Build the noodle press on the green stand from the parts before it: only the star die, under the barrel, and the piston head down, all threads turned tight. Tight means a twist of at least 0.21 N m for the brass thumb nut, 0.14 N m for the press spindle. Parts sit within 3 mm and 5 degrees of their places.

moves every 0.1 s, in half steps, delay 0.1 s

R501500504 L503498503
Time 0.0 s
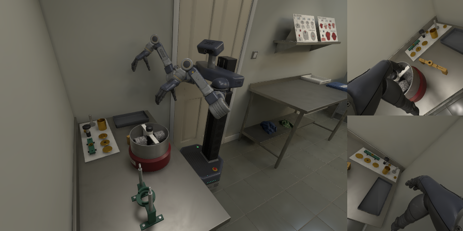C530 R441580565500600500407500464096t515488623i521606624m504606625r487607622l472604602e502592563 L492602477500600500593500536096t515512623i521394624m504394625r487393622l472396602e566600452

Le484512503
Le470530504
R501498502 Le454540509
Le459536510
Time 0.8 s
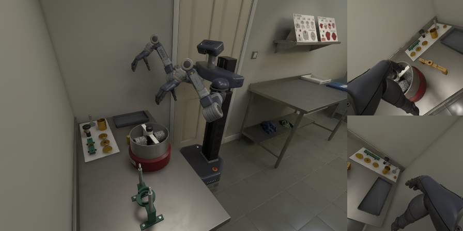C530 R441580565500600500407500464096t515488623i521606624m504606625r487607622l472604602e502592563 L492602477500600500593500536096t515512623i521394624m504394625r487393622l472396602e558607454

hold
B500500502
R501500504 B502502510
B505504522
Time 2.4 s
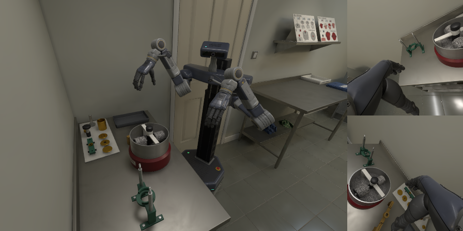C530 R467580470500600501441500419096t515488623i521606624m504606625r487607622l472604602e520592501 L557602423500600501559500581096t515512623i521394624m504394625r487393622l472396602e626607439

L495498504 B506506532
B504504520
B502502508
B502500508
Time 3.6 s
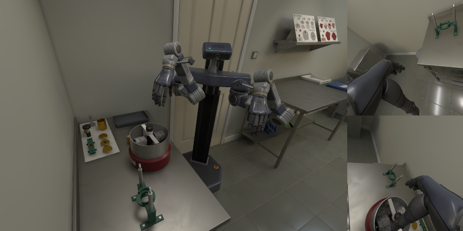C530 R499580426500600500473500404096t515488623i521606624m504606625r487607622l472604602e537592474 L600602414500600500527500596096t515512623i521394624m504394625r487393622l472396602e658607453

B519496575
B518496573
B517496569
B516497563
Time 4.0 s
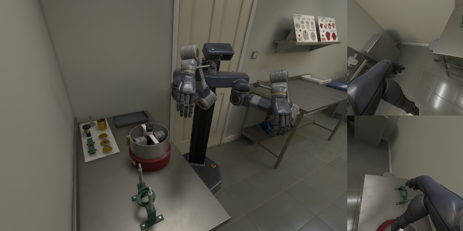C530 R525580405500600500495500400096t515488623i521606624m504606625r487607622l472604602e551592461 L625602416500600500505500600096t515512623i521394624m504394625r487393622l472396602e674607467

B514497556
B511498546
B508498535
B506498524
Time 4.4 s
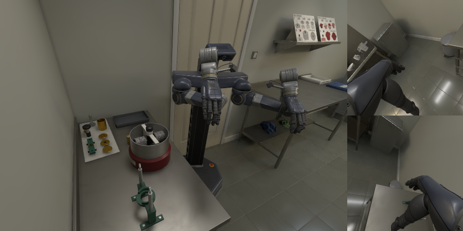C530 R544580395500600500510500400096t515488623i521606624m504606625r487607622l472604602e562592454 L642602421499600500490500600096t515512623i521394624m504394625r487393622l472396602e682607478

B503499512
hold
hold
hold
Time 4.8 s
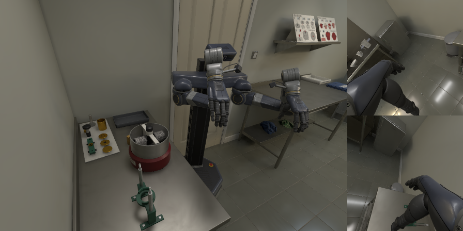C530 R546580394500600500512500401096t515488623i521606624m504606625r487607622l472604602e564592453 L644602422500600500488500599096t515512623i521394624m504394625r487393622l472396602e683607480

hold
hold
R497498503
R497490503e499492498 L497490503e499492498
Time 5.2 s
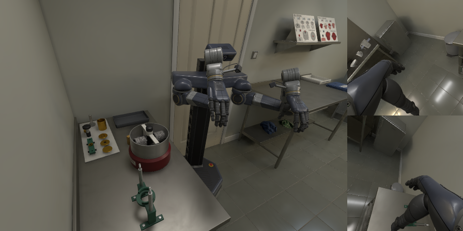C530 R547580394500600500512500401096t515488623i521606624m504606625r487607622l472604602e564592453 L644602422500600500488500599096t515512623i521394624m504394625r487393622l472396602e683607480

R497480503e499480498 L497478503e499480498
R497468503e500470500 L497466503e500470500
R497458503e499460498 L497458503e499462498
R497450503e496452498 L497448503e497454497
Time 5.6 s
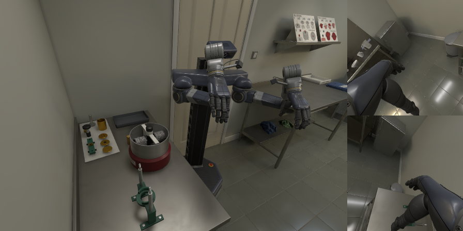C530 R546574394500600500512500401096t515488623i521606624m504606625r487607622l472604602e564588453 L644597422500600500488500599096t515512623i521394624m504394625r487393622l472396602e683603480

R497448503e496452498 L497448503e497452497
R497452503e497454500 L497452503e499454498
R497460503e499460498 L498458501e500460500
R497462503e499464498 L498460501e500462500
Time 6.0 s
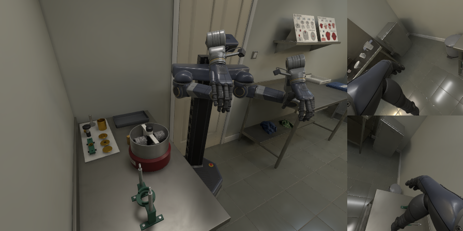C530 R546563394500600500512500401096t515488623i521606624m504606625r487607622l472604602e563575453 L644585422500600500488500599096t515512623i521394624m504394625r487393622l472396602e683590480

R497462503e499464498 L497462503e499464498
R497460503e500462500 L497460503e499464498
R497460503e500460500 L497458503e499462498
R497462503e500464500 L497462503e500464500
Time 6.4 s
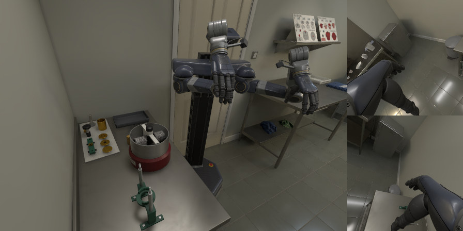C530 R546554394500600500512500401096t515488623i521606624m504606625r487607622l472604602e563566453 L644576422500600500488500599096t515512623i521394624m504394625r487393622l472396602e683582480

R497466503e500468497 L497466503e500466500
R498458501e499462498 L497458503e499460498
R498458501e499460498 L498458501e499460498
R497460503e500460500 L497458503e499460498
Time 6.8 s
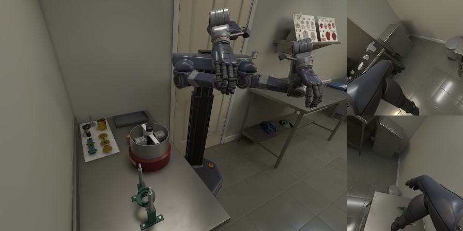C530 R547545394500600500512500401096t515488623i521606624m504606625r487607622l472604602e563558453 L644568421500600500488500599096t515512623i521394624m504394625r487393622l472396602e683573480

R495462504e500462500 L497460503e500462500
R497462503e499464498 L497460503e499464498
R497468503e502468499 L497468503e500468500
R497478503e504478499 L497478503e501476502
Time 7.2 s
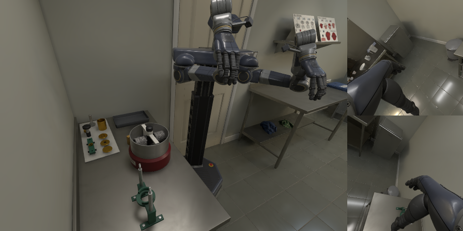C530 R546538394500600500512500401096t515488623i521606624m504606625r487607622l472604602e563551453 L644560422500600500488500599096t515512623i521394624m504394625r487393622l472396602e683567480

hold
hold
R497498503
hold
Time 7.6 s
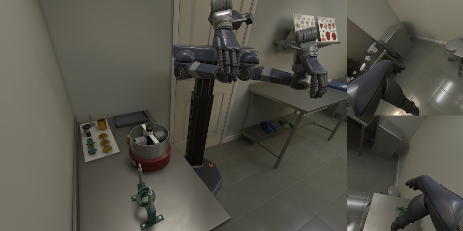C530 R547536394500600500512500401096t515488623i521606624m504606625r487607622l472604602e564549453 L644559422500600500488500599096t515512623i521394624m504394625r487393622l472396602e683564480

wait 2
Rr500499500 L497496503
Ri501500500m501500500r500482501l500495503
Ri502500500r501452490l503467506
Ri502500500m502500500r502438461l507440489
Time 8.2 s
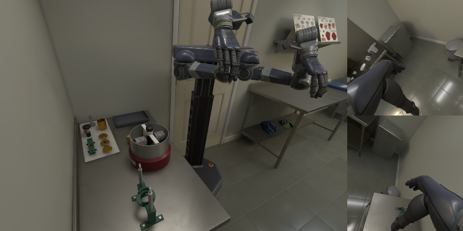C530 R546536394500600500512500401096t515488623i522605624m504606625r488595623l472601604e564548453 L644559422500600500488500599096t515512623i521394624m504394625r487393622l472396602e683564480

Rr502457449l507443460
Rr501483462l502471455
Rr501498481l500496471
Rl500502489
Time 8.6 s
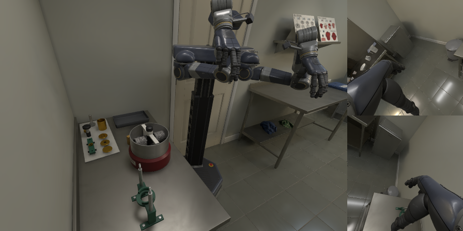C530 R546536394500600500512500401096t515488623i523606624m506606625r490540574l478537571e564548453 L644559422500600500488500599096t515512623i521394624m504394625r487393622l472396602e683564480

Rr500500495l501500496
R496500501
R487502497500502500500
R478504492498506501500
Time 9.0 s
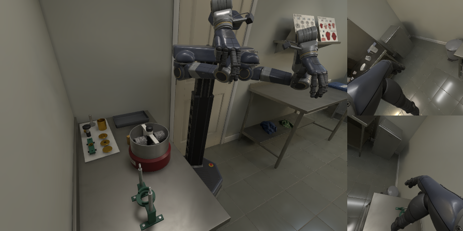C530 R546536394500600500512500401096t515488623i523606624m506606625r490540566l479539560e563548453 L644559422500600500488500599096t515512623i521394624m504394625r487393622l472396602e683564480

R466506487497508500500e478514479
R455510483496510501500e473520473
R441512478497514503500e465522469
R431514476497516503500e457524466
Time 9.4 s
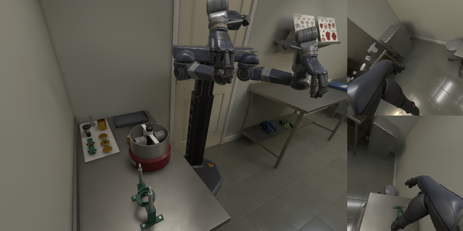C530 R538538390499600498505498400096t515488623i523606624m506606625r490540566l479539560e558552448 L644558421500600500488500599096t515512623i521394624m504394625r487393622l472396602e683564480

R421518476495518504500e448530462
R409520476495522504500e441534463
R397524478495522504500e431538463
R387528478494524505500e421540463
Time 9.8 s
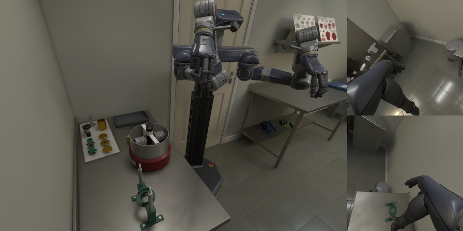C530 R520543384495600496490495401096t515488623i523606624m506606625r490540566l479539560e545559440 L644559422500600500488500599096t515512623i521394624m504394625r487393622l472396602e683564480

R378530483495526507500e415542468
R370534492497526505500e407546475 Le499498498
R362538501497526505500e401548483
R357540511497526505500e396552492
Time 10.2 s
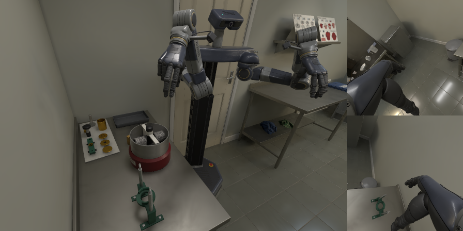C530 R493550381490599494471492405096t515488623i523606624m506606625r490540566l479539560e524569434 L644559421500600500488500599096t515512623i521394624m504394625r487393622l472396602e683563480

R354544520498526507500e390552501
R352548530498526507500e389554513
R353550542498526504500e389556525
R356552555500526503500e392552536
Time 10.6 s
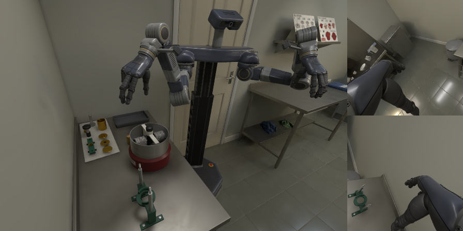C530 R460560386485599495453489412096t515488623i523606624m506606625r490540566l479539560e500581437 L644559421500600500488500599096t515512623i521394624m504394625r487393622l472396602e683563480

R361556567503526503500e397552548
R368558576501524502500e403554558
R376560582500524500500e412552566
R385562590502522499500e423550573
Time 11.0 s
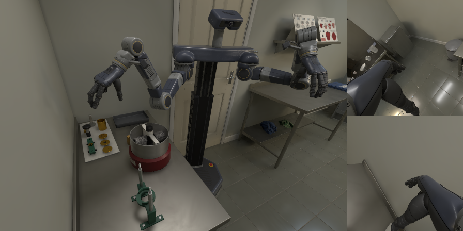C530 R430573401483599500437489423096t515488623i523606624m506606625r490540566l479539560e478593450 L643559421500600500488500599096t515512623i521394624m504394625r487393622l472396602e683563480

R398562596502522496500e432548578
R410562599502520496500e443546582
R423560601501520494500e454544583
R433558601498518494500e465540580
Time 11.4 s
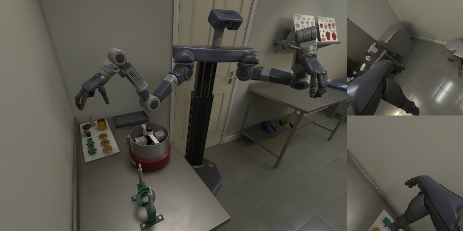C530 R410585420486599503427491433096t515488623i523606624m506606625r490540566l479539560e467601464 L643558422500600500488500599096t515512623i521394624m504394625r487393622l472396602e683563480

R446556598498516494500e475538577
R456554592499516493500e482534574
R465550587499514493500e489530568
R473546581497514493500e494528562
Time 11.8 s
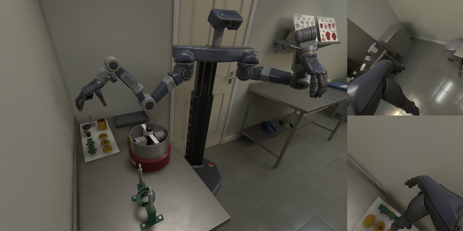C530 R397600443492600504417495444096t515488623i523606624m506606625r490540566l479539560e461611485 L643558422500600500488500599096t515512623i521394624m504394625r487393622l472396602e683563480

R480540573497512493500e499524555
R485534564498510494500e501520548
R490528554496508495500e504516540
R495524545496508495500e505514532
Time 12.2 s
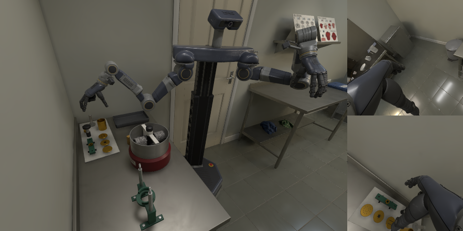C530 R393609459497600502413498452096t515488623i523606624m506606625r490540566l479539560e461615496 L643558422500600500488500599096t515512623i521394624m504394625r487393622l472396602e683563480

R498518535497506497500e505510525
R499514524500504497500e504508517
R500506516499502498500e500504510
hold
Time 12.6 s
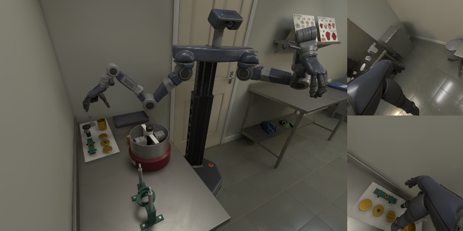C530 R392613465500600500411500455096t515488623i523606624m506606625r490540566l479539560e462617500 L643558422500600500488500599096t515512623i521394624m504394625r487393622l472396602e683563480

hold
hold
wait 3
R501498504
R502498506
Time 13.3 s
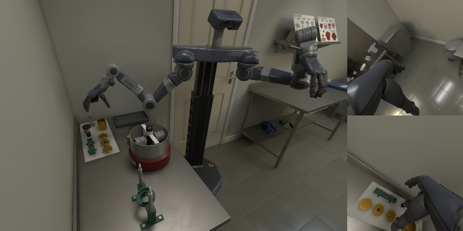C530 R392613465500600500411500455096t515488623i523606624m506606625r490540566l479539560e462617500 L643558421500600500488500599096t515512623i521394624m504394625r487393622l472396602e683563480

hold
hold
R501506502t500502501i500496501m500498500
R501518502t500510501i500486501m500489500
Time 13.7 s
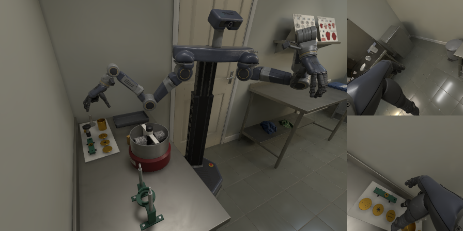C530 R392613466500600500411500455096t515488623i523604625m506606625r490540566l479539560e462618501 L643558421500600500488500599096t515512623i521394624m504394625r487393622l472396602e683563480

R501534502t500511501i501486501m500488500
R501548502t500514501i501489500m500488500
R500564503t500507500i500496500m500495500
R500578503t500505500i500497500m500495500
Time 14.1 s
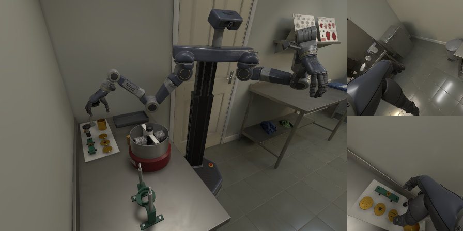C530 R392624465500600500411500455073t515503625i524589626m506592625r490540566l479539560e468623501 L643558421500600500488500599096t515512623i521394624m504394625r487393622l472396602e683563480

R501590502t500501500i499500500m500499500
R501596502t500510500i500495500m500495500r500501499l500500498
R501598502t500502500i500499500m500497500r500501500l500500499
R501598502t500508500i500496500m500495500r500500499
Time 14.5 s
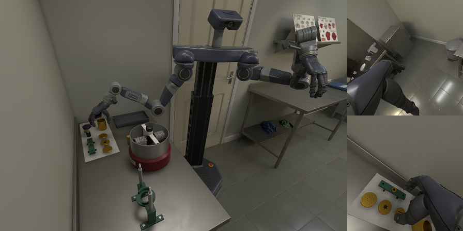C530 R392645465500600500411500455063t515509625i524586626m506588625r490540565l478539559e478630503 L643558421500600500488500599096t515512623i521394624m504394625r487393622l472396602e683563480

R501592502500502500500t500497500i500501500m500499500r500500501e536518512
R503584503
R501570504i500502500m500501500
R501554502
